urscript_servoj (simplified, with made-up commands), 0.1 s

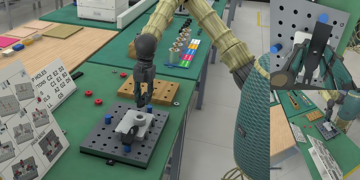R joints 147 47 45 127 -59 -73 1, 552 -203 157, 0 0 -100, -86 51 0, 33. Torso joints 584. Base. Camera 788 909 815, -16 -86 -48, -99 16 3
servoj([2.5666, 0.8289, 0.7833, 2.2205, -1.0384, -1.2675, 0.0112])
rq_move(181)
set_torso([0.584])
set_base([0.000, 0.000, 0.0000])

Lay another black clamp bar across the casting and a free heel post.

servoj([2.5860, 0.8773, 0.7571, 2.2599, -1.0660, -1.2750, -0.0214])
rq_move(199)
set_base([0.000, 0.000, 0.0001])
